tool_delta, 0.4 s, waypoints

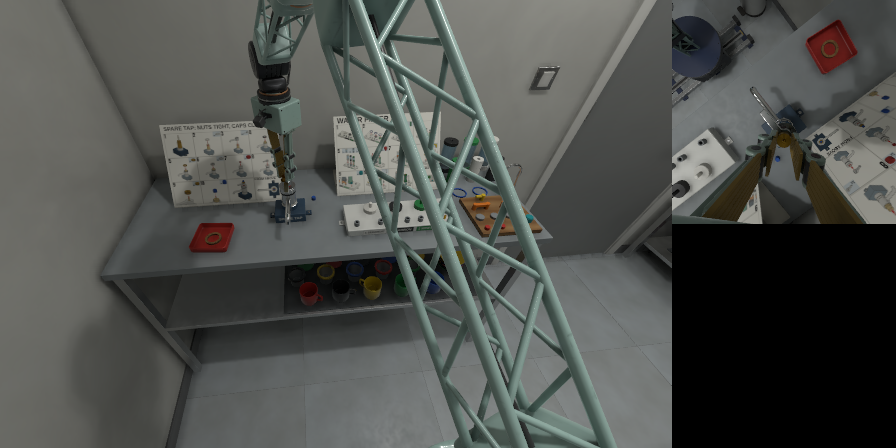R -168 548 822, 0 100 0, -77 0 63, 26. Camera 737, 0 69 72, 100 0 0

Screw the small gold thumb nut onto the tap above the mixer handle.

R500500500500500576474
